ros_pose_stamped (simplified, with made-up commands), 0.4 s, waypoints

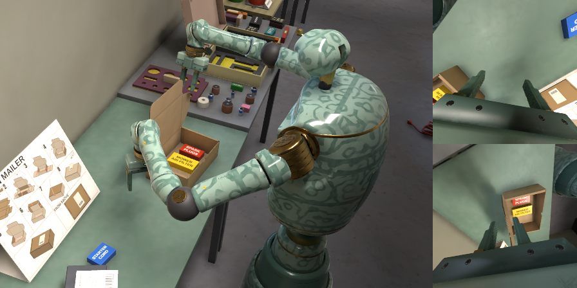R 589 -183 1043, -2 30 -95, -100 0 2, 34. L 503 256 924, 0 0 -100, 70 72 0, 82. Base. Camera -161 1378 2115, 29 -74 -61, -89 -43 11
right_pose: {position: {x: 0.5894, y: -0.1826, z: 1.0431}, orientation: {x: -0.697, y: 0.700, z: 0.116, w: 0.101}}
right_gripper: {position: 0.0338}
left_pose: {position: {x: 0.5034, y: 0.2558, z: 0.9239}, orientation: {x: -0.376, y: -0.926, z: 0.002, w: 0.001}}
left_gripper: {position: 0.0819}
base: {forward: 0.0000, left: 0.0000, turn_left: 0.000}

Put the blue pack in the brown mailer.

left_pose: {position: {x: 0.5035, y: 0.3873, z: 0.9238}, orientation: {x: -0.594, y: -0.804, z: -0.001, w: 0.000}}
base: {forward: -0.0001, left: 0.0001, turn_left: 0.000}
